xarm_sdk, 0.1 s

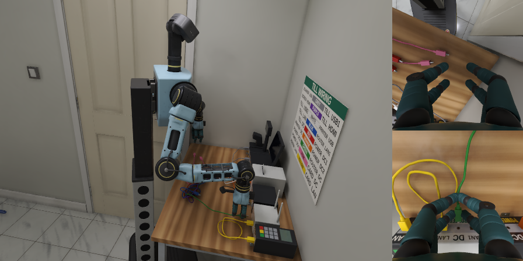R 285 -402 49, 1 0 -100, 38 92 0, 0, tips 19 -3 130, 19 6 131, -19 13 131, -19 -10 130. L 243 234 98, 0 0 -100, 0 100 0, 31, tips 18 23 131, 19 -24 131, -19 -23 131, -19 23 131. Base. Camera -114 -1136 798, 22 88 -41, 97 -22 6
right.set_servo_cartesian([284.6, -402.3, 49.4, -180.0, 0.4, 157.4])
right.set_gripper_position(0)
right.move_thumb(19.0, -3.5, 130.2)
right.move_index(18.6, 5.6, 131.3)
right.move_middle(-18.6, 12.7, 130.6)
right.move_ring(-18.6, -10.5, 130.5)
left.set_servo_cartesian([243.5, 233.6, 98.3, -180.0, 0.2, -179.9])
left.set_gripper_position(233)
left.move_thumb(18.3, 23.1, 131.4)
left.move_index(18.6, -23.7, 131.0)
left.move_middle(-18.6, -23.2, 131.1)
left.move_ring(-18.6, 23.5, 131.0)
base.move(0.0, 0.0, 0.0)

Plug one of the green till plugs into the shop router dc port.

right.set_servo_cartesian([291.6, -404.2, 49.1, -179.9, -1.9, 156.9])
right.set_gripper_position(2)
right.move_thumb(18.8, 24.2, 110.6)
right.move_index(18.6, -34.9, 95.8)
right.move_middle(-18.6, -27.4, 101.0)
right.move_ring(-18.6, 29.5, 100.1)
left.set_servo_cartesian([243.6, 233.7, 98.2, -180.0, 0.2, -179.9])
left.set_gripper_position(232)
left.move_thumb(18.1, 22.9, 130.7)
left.move_index(18.6, -24.0, 131.3)
left.move_middle(-18.6, -23.1, 131.7)
left.move_ring(-18.6, 23.6, 130.9)
